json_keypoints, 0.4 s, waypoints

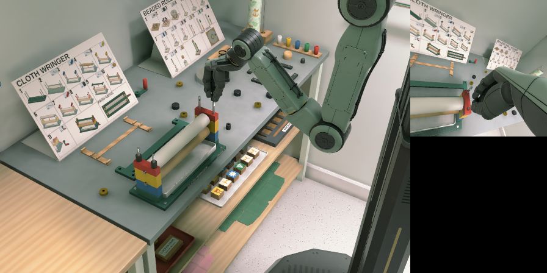R 476 -150 222, 8 8 -99, 61 -79 -1, 8, tips 20 43 148, 31 69 150, 8 69 149, -13 52 67. Base. Camera 206 1189 1119, 17 -77 -62, -98 -22 0
{"arm": {"points": [466.4, -159.5, 341.5, 467.4, -139.6, 222.3, 484.3, -161.3, 222.0], "thumb": [19.9, 42.6, 148.5], "index": [30.7, 69.4, 149.9], "middle": [8.3, 69.1, 149.3], "ring": [-13.4, 51.6, 67.1]}, "base": [0.0, 0.0, 0.000]}

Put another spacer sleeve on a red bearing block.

{"arm": {"points": [465.1, -160.1, 333.0, 468.5, -143.0, 213.8, 480.8, -158.8, 213.6], "thumb": [20.3, 51.7, 145.7], "index": [29.7, 64.6, 148.4], "middle": [8.0, 64.6, 147.6], "ring": [-13.4, 51.7, 67.0]}, "base": [0.1, 0.0, 0.000]}
